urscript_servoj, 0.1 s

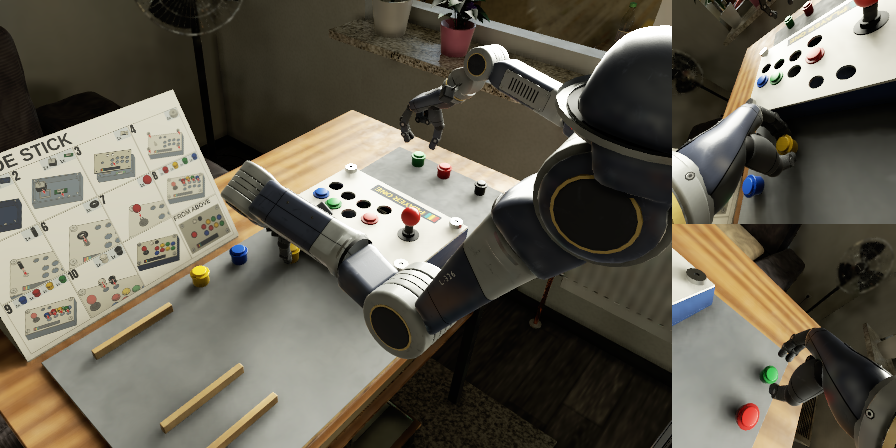R joints 40 38 -38 65 30 -61 -14, 585 -327 76, 0 0 -100, 99 11 0, 45, tips 15 17 124, 24 77 126, 6 77 125, -10 40 66, -21 39 59. L joints 3 35 -4 55 36 -75 -67, 550 110 34, 0 0 -100, -46 89 0, 23, tips 16 -29 124, 24 -67 125, 6 -67 125, -10 -40 60, -21 -40 54. Torso joints 684. Base. Camera -35 630 715, 53 -58 -62, -73 -68 2
servoj([0.7003, 0.6567, -0.6569, 1.1412, 0.5291, -1.0703, -0.2508]) # right
rq_move(136) # right
set_thumb([0.015, 0.017, 0.124]) # right
set_index([0.024, 0.077, 0.126]) # right
set_middle([0.006, 0.077, 0.125]) # right
set_ring([-0.010, 0.040, 0.066]) # right
set_little([-0.021, 0.039, 0.059]) # right
servoj([0.0587, 0.6108, -0.0770, 0.9574, 0.6316, -1.3032, -1.1686]) # left
rq_move(193) # left
set_thumb([0.016, -0.029, 0.124]) # left
set_index([0.024, -0.067, 0.125]) # left
set_middle([0.006, -0.067, 0.125]) # left
set_ring([-0.010, -0.040, 0.060]) # left
set_little([-0.021, -0.040, 0.054]) # left
set_torso([0.684])
set_base([0.000, 0.000, 0.0000])

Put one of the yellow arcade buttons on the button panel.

rq_move(135) # right
set_thumb([0.015, 0.017, 0.125]) # right
set_index([0.023, 0.076, 0.125]) # right
set_middle([0.006, 0.076, 0.125]) # right
servoj([0.0600, 0.6152, -0.0789, 0.9955, 0.6264, -1.3379, -1.1423]) # left
rq_move(234) # left
set_thumb([0.016, -0.038, 0.122]) # left
set_index([0.023, -0.063, 0.124]) # left
set_middle([0.006, -0.061, 0.123]) # left
set_ring([-0.010, -0.040, 0.059]) # left
set_little([-0.021, -0.040, 0.053]) # left
set_base([0.000, 0.000, -0.0001])
